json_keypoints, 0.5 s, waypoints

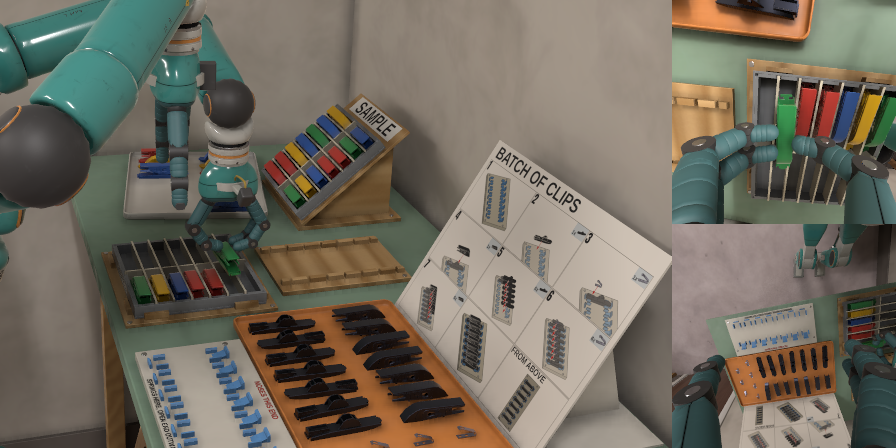R 382 -256 1112, 0 0 -100, 0 100 0, 126, tips 0 -75 146, 12 74 147, -12 74 147. L 478 35 872, 0 1 -100, -98 -19 0, 12, tips 0 16 130, 12 -13 130, -12 -13 131. Base. Camera 313 -1398 1545, 21 89 -40, 98 -20 5
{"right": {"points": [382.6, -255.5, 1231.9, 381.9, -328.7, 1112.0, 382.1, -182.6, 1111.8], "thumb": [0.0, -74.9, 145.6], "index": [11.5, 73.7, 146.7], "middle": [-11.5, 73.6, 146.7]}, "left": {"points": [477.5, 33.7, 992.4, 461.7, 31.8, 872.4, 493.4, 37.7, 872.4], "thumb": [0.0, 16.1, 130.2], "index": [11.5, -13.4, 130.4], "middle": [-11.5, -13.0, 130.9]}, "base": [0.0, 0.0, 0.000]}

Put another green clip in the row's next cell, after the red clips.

{"right": {"points": [382.3, -255.2, 1232.4, 381.7, -328.3, 1112.5, 381.9, -182.2, 1112.4], "index": [11.5, 73.6, 146.8]}, "left": {"points": [479.4, 20.8, 980.9, 470.0, 19.7, 860.9, 489.8, 22.5, 861.0], "thumb": [0.0, -1.0, 118.2], "index": [11.5, -0.4, 123.4], "middle": [-11.5, 0.5, 123.4]}, "base": [0.0, 0.1, 0.000]}
